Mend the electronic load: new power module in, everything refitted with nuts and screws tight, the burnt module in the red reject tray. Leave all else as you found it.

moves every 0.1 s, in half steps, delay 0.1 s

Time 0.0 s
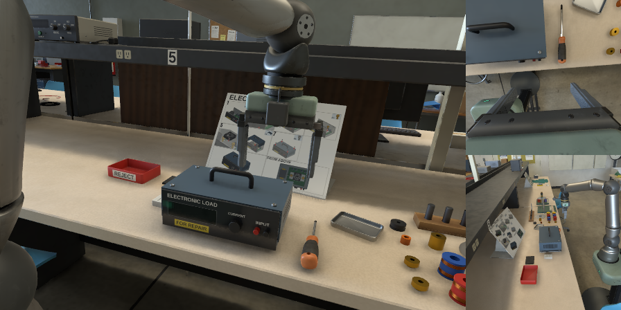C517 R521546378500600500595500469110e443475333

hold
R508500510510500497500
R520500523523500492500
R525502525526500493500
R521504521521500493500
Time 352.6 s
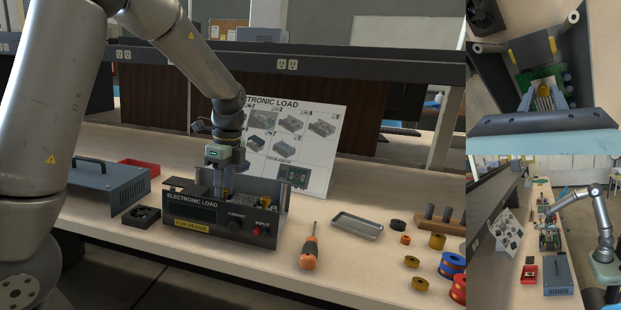C517 R499579422500600500539501592034e454479356

R500500500502382499500
R500500500500390500500
R500502500500432500500
R500500500500478500466
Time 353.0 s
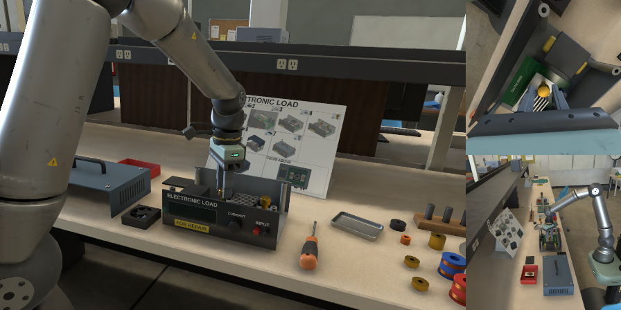C517 R499579422500600500459500591034e456479355

hold
hold
R500500500500500500500
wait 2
R500500500500550500500
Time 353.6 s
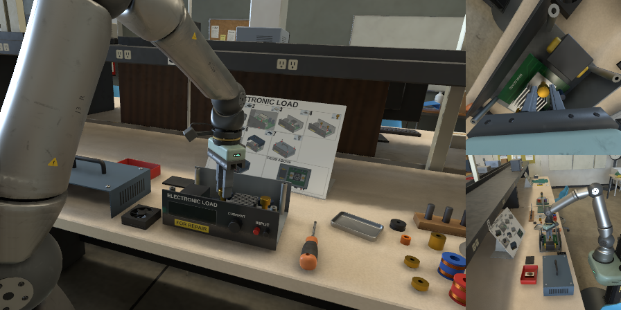C517 R499579422500600500455500589024e456479354

R500500500500600500500
R500500500500616500500
R500500500500618500500
R500500500500618500500
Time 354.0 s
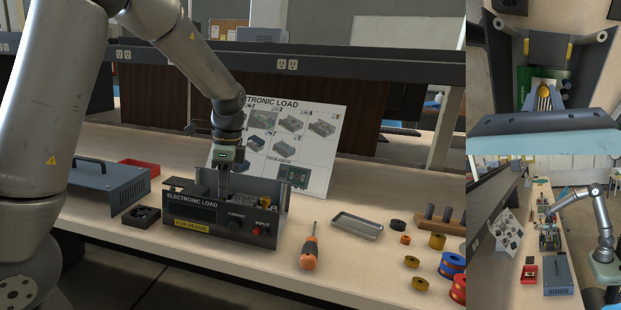C517 R499579422500600500524500597024e455479355

R500500500500618500500
R500500500500618500500
R500500500500618500500
R500500500500618500500
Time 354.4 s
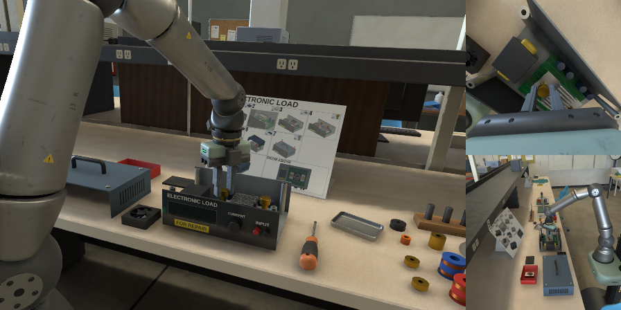C517 R499579422500600500591500542024e453478357

R500500500500618500500
R500500500500618500500
R500500500500616500500
R500500500500618500500
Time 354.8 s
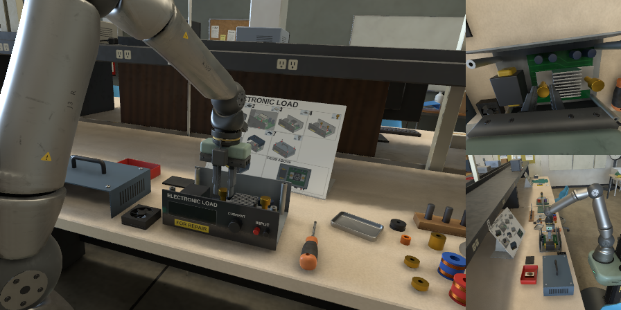C517 R499580422500600500589500455024e451478358

R500500500500618500500
R500500500500618500500
R502500499500618500500
R502500499500618500500
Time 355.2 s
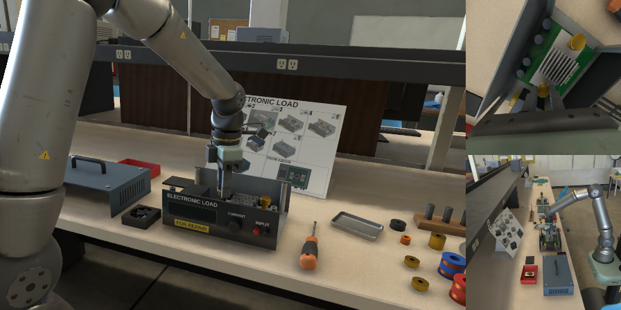C517 R499580422500600500521500402024e449478360

R502500499500618500500
R502500499500618500500
R502500499500618500500
R502500499500618500500
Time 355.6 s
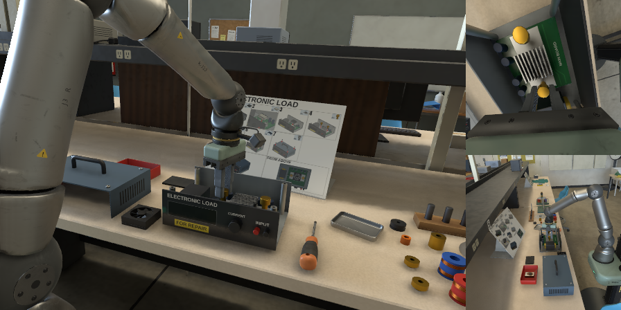C517 R499580422500600500437500423024e447478361

R502500499500618500500
R502500499500618500500
R502500499500610500500e499500503
R502500499500568500500
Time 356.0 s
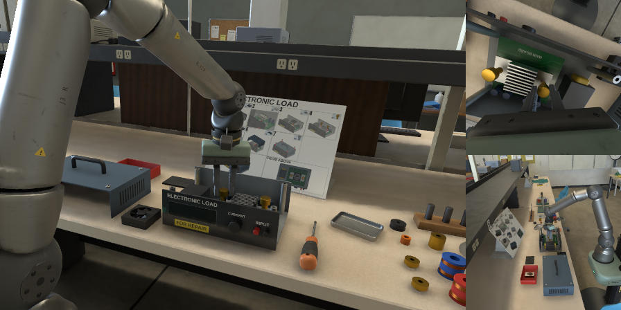C517 R499580422500600500400500501024e446479362

R502500499500524500510
hold
hold
R498500501
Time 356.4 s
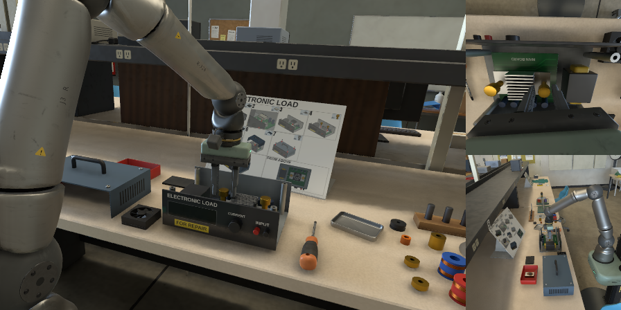C517 R499580422500600500402500521034e446479362

R498500501500490500500
R500500500500450500500
R500500500500406500500
R500500500500386500500
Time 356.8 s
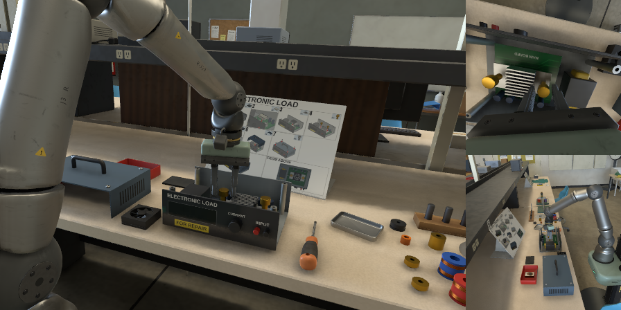C517 R499580422500600500400500495034e446479362

R500500500500382500500
R500500500500382500500
R500500500500382500500
R500500500500382500500
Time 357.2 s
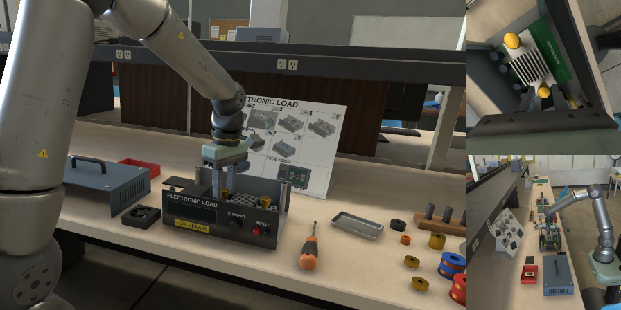C517 R499580422500600500442500419034e448478361

R500500500500382500500
R500500500500382500500
R500500500500382500500
R500500500500384500500
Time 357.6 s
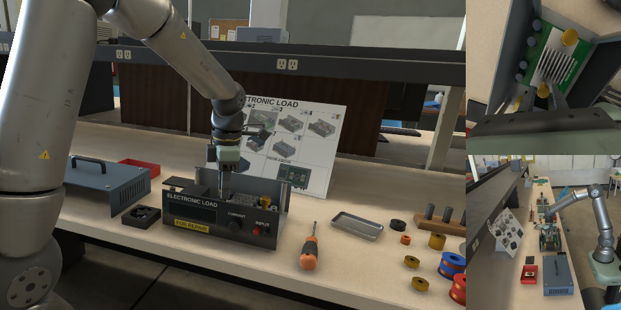C517 R499580422500600500527500404034e449478360

R500500500500382500500
R500500500500382500500
R500500500500382500500
R500500500500382500500
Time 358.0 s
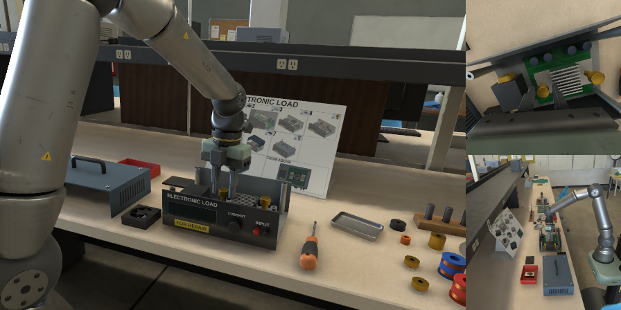C517 R499580422500600500592500461034e451478358

R500500500500382500500
R500500500500382500500
R500500500500382500500
R500500500500384500500
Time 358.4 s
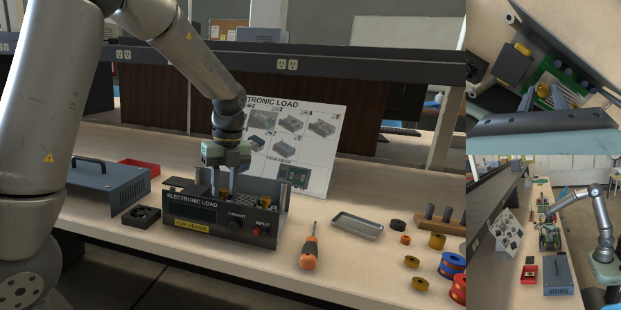C517 R499580422499600500588501548034e452478357

R500500500500384500500
R500500500502382499500
R500500500502382499500
R500500500500382500500
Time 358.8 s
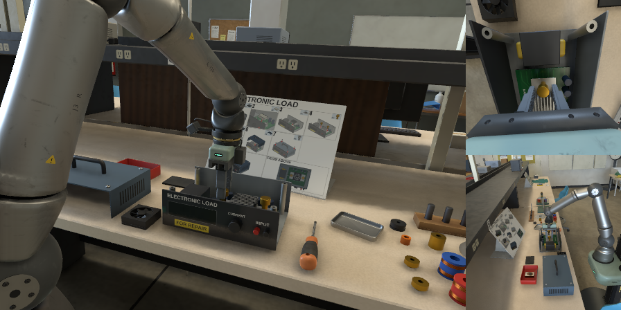C517 R499580422500600500518500598034e454479356

R500500500500390500500
R500500500500432500500e511500491
R500500500500476500466
hold
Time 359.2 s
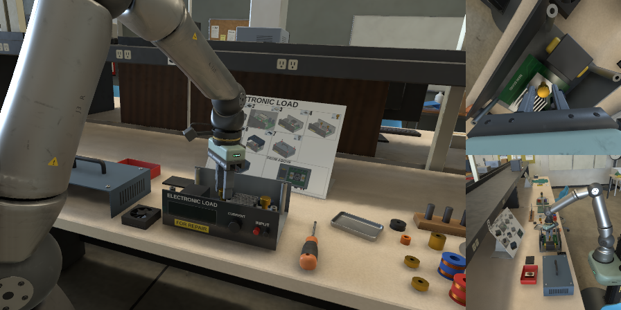C517 R499580422500600500455500590034e456479355

hold
hold
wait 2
R499500498500544500500
R499500498500588500500
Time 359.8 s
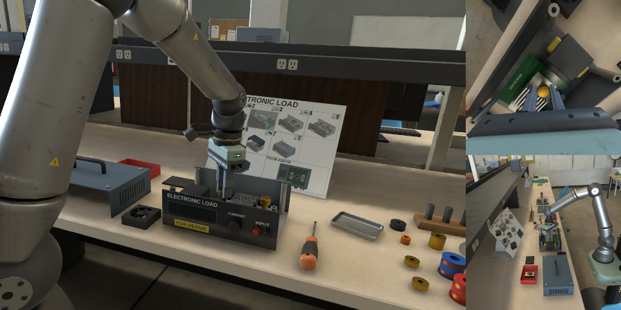C517 R499580422500600500455500589024e457479355

R500500500500602500500
R500500500500602500500
R500500500500602500500
R500500500500602500500
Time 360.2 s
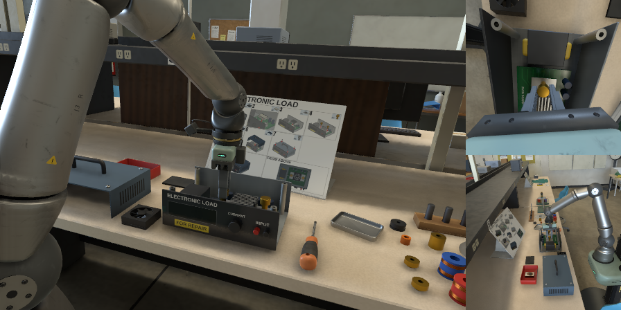C517 R499580422500600500525500597024e455479356

R500500500500602500500
R500500500500598500500
R500500500500574500500
R500500500500548500500
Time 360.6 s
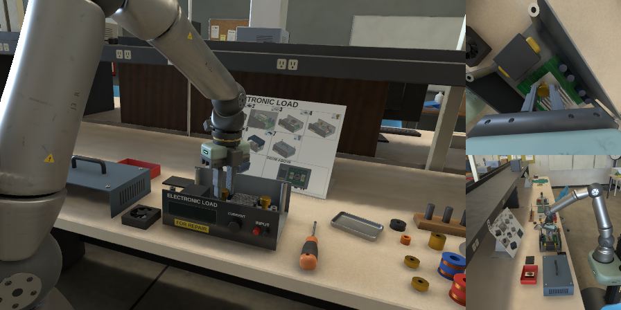C517 R499580422500600500585500553024e453478357

R500500500500536500500
R501500502500534500500
R501500502498534501500
R501500502498538501500
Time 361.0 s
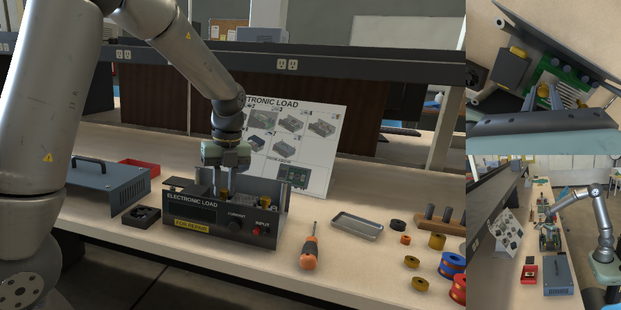C517 R499580422500600500597500523024e452478357

R501500502500562500500
R501500502500588500500
R501500502500600500500
R501500502500598500500
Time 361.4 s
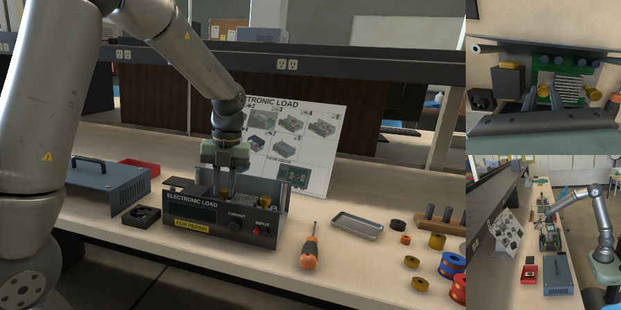C517 R499580422500600500597500476024e451478358

R501500502500574500500
R501500502500548500500
R503500501500538500500
R503500501500534500500
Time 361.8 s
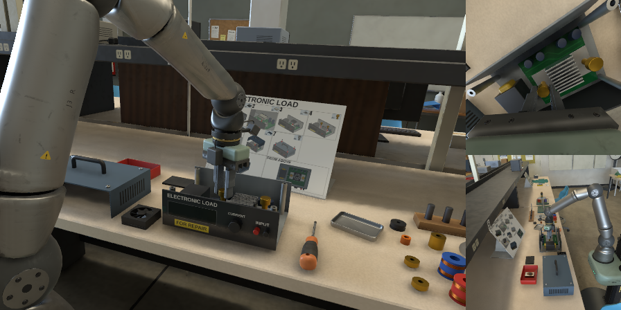C517 R499580422500600500569500428024e450478359

R503500501500534500500
R503500501500534500500
R503500501500534500500
R503500501500534500500
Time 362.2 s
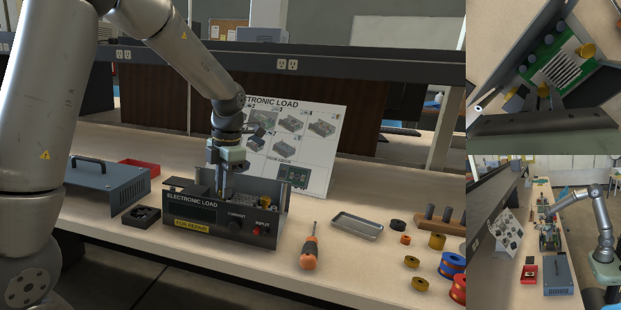C517 R498580422500600500548500412024e450478359

R503500501500534500500
R503500501500534500500
R503500501500534500500
R503500501500534500500
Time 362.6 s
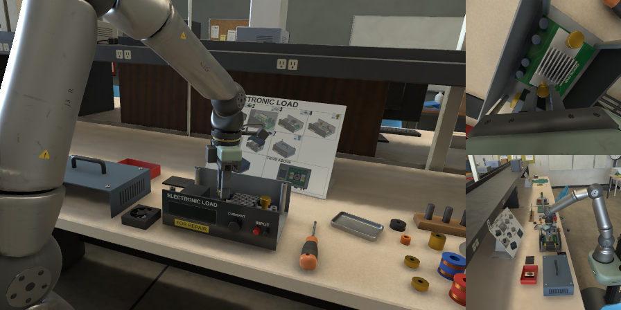C517 R498580422500600500523500403024e449478360

R503500501500534500500
R502500499500534500500
R502500499500534500500
R500500500500488500500
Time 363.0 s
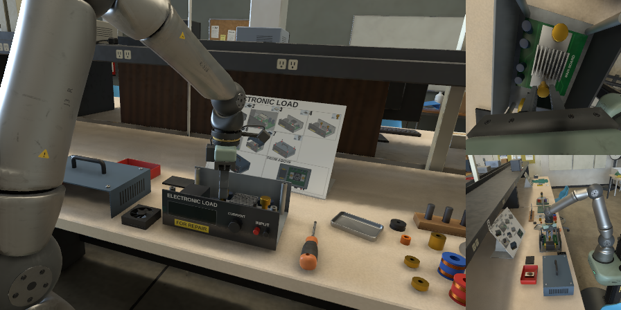C517 R498580422500600500498500400024e449478360

hold
hold
hold
hold
R502500499500530500500
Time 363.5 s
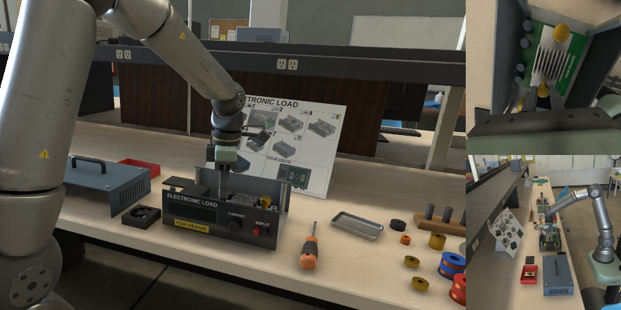C517 R498580422500600500503500400024e449478360

R502500499500560500500
R502500499500562500500
R502500499500548500500
R502500499500528500500
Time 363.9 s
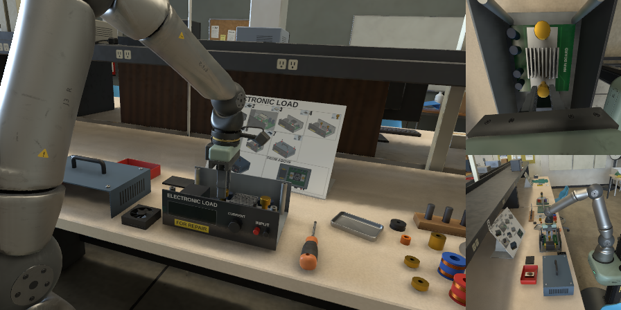C517 R498580422500600500471500404024e448478361

R502500499500510500510
hold
hold
hold
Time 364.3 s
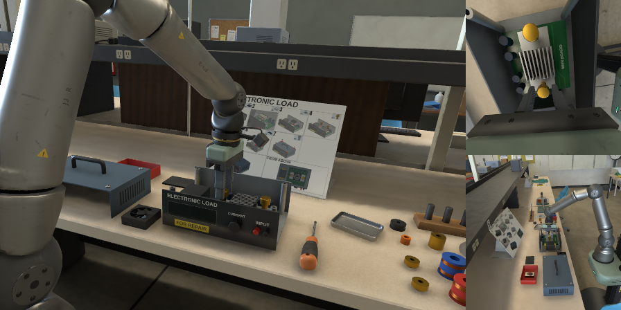C517 R499580422500600500459500409034e448478361

R500476500
R498452501500496500540
R487446498500476500540
R473456497500452500516
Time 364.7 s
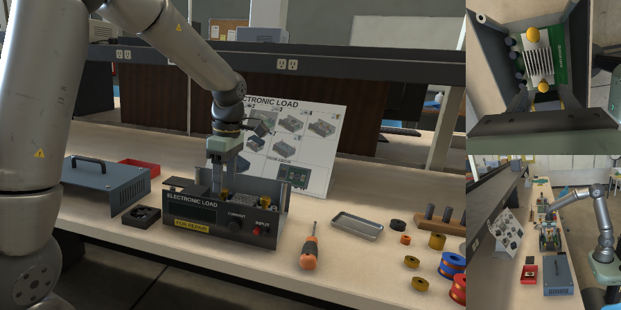C517 R498573422500600500462500407074e447477359

R461474496500428500500
R451492495500410500500
R449500494500402500500
R449500494500400500500
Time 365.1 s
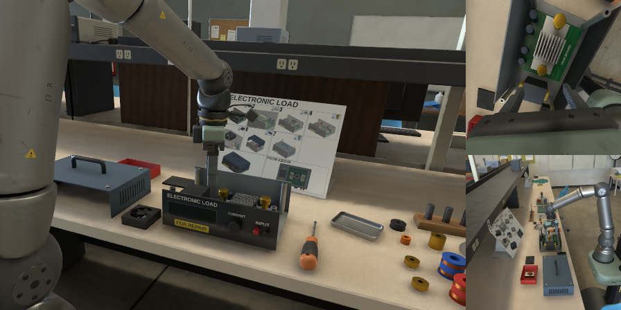C517 R489569421500600500520500402079e443476353

R449500494500400500500
R448500492500400500500
R448500492499400498500
R447500495498400501500
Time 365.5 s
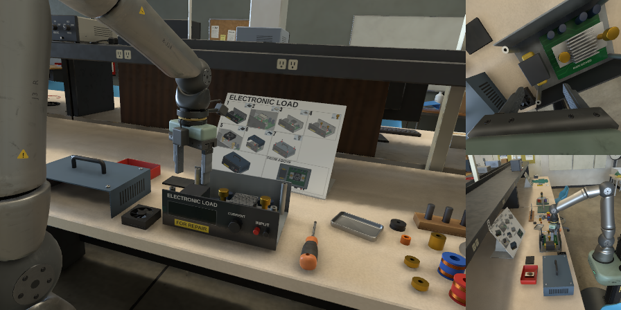C517 R478569420500600500582500443079e438474347

R449500494498402501500
R449500494500400500500
R448500492500400500500
R449500494500402500500
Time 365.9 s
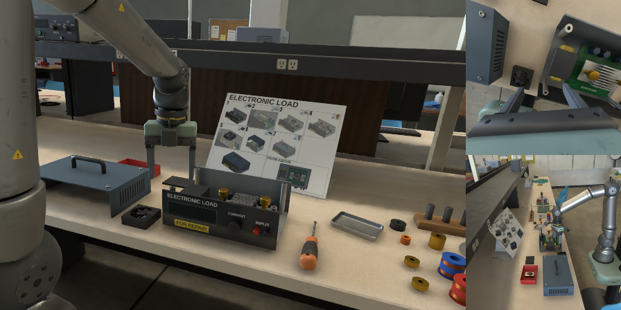C517 R466568418500600500599500516079e435474343

R449500494500402500500
R449500494500402500500
R450508493498408501500
R459518496498418501500
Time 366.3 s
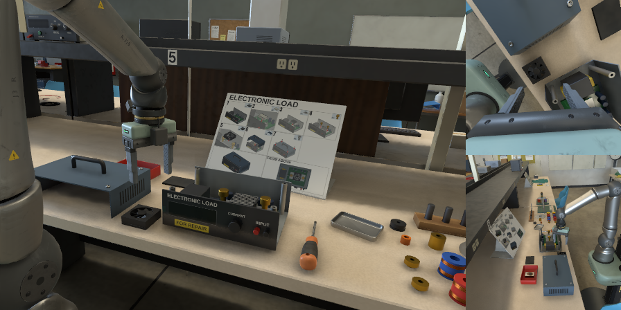C517 R455569417500600500562500579079e432473338

R473542497500446500500
R487564498501476502500
R497560499501492502500
R500540500500498500500
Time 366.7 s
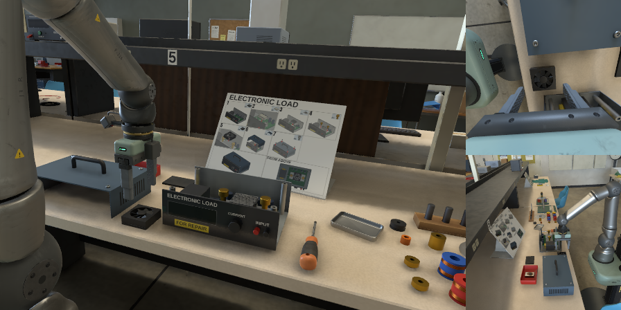C517 R450579416500600500532500595079e432473340

R500518500
R500506500
hold
hold
R500518500
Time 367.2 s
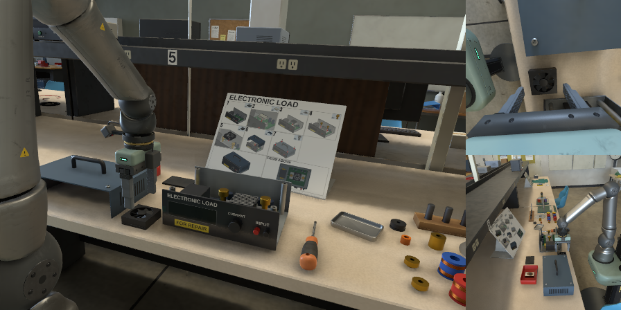C517 R450583416500600500531500595079e433474343

R500538500
R500544500500502500500
R499542498
R500536500
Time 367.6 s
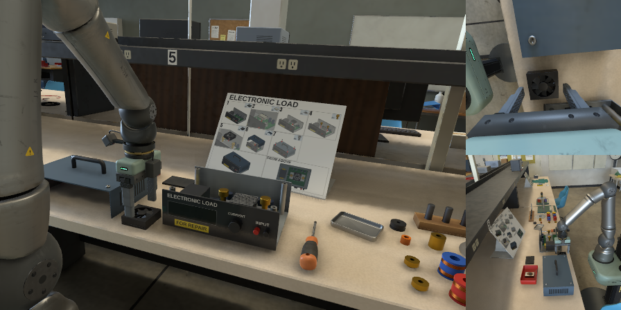C517 R450589416500600500532500595079e435474347

R500528500
R500516500
hold
hold
